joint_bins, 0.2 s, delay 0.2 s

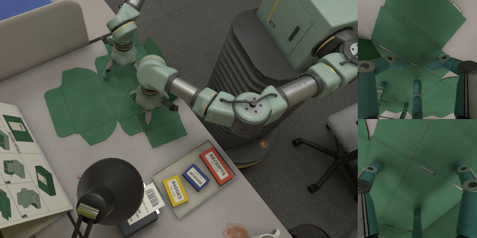R joints 87 24 -102 69 -115 92 15, 598 -169 765, 0 0 -100, -100 -5 0, 142, tips 0 -80 146, 69 40 147, -68 39 147. L joints 88 11 -95 68 -120 99 93, 583 38 802, 1 -2 -100, 39 92 -2, 44, tips 0 30 133, 26 -15 133, -26 -15 132. Torso joints 259. Base. Camera 763 448 1660, -28 -36 -89, -91 39 13

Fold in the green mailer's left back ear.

128 128 128 128 128 128 128 229 128 128 128 128 128 128 128 128 128 120 135 139 126 128 116 144 79 128 128 128 128 128 128 128 128 128 128 128 128 128
